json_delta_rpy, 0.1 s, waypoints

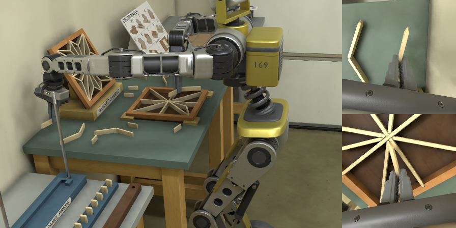R 283 -92 49, 3 4 -100, 93 -38 1, 5. L 645 260 64, 15 6 -99, 94 -31 12, 5. Base. Camera -248 1648 815, 28 -86 -43, -96 -28 -6

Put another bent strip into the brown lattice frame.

{"right": {"position": {"x": -1.3, "y": -0.8, "z": -7.7}, "rotation": {"roll": -0.3, "pitch": -0.3, "yaw": -0.9}, "grip": 0.00}, "left": {"position": {"x": 0.0, "y": 0.0, "z": 0.1}, "grip": 0.00}, "base": {"forward": 0.7, "left": 0.0, "turn_left": 0.0}}
